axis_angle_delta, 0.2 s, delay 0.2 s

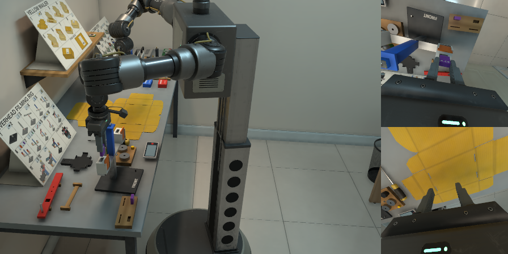R 340 -420 188, 0 0 -100, -36 -93 0, 53. L 437 228 239, 0 0 -100, 28 96 0, 25. Base. Camera 338 1418 1002, -16 -85 -50, -99 16 4

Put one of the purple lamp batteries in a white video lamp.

right position: 0.0 0.0 0.0
left position: 0.2 -0.1 -0.3; rotation: 0.78 0.62 -0.01 0.5; gripper: 0.0
